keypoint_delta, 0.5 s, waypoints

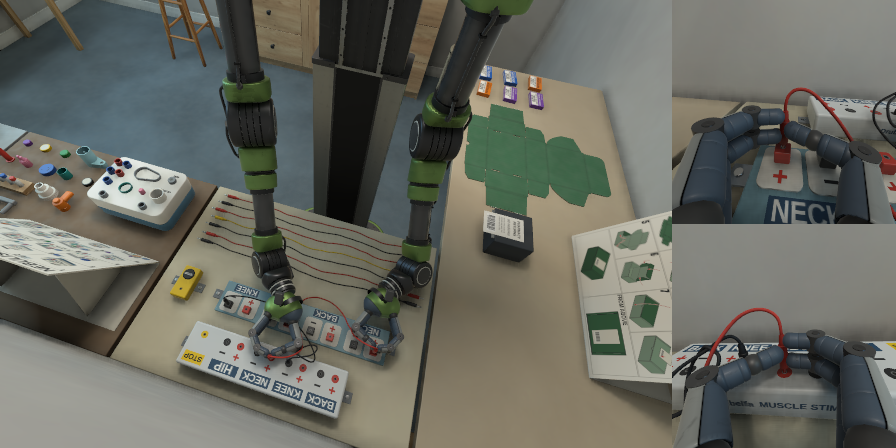R -104 740 102, -20 -3 -98, -98 -3 20, 0, tips 0 -9 126, 12 8 131, -12 8 130. L 137 755 121, -21 -2 -98, -98 4 21, 0, tips 0 9 126, 12 -8 131, -12 -9 130. Base. Camera 810, 5 85 52, 100 -6 0

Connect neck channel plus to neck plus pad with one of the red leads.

R500483498519524497483522504t500491504i500510500m500509500 L499483498483522504519521497t500509504i500491500m500492500 B500500500
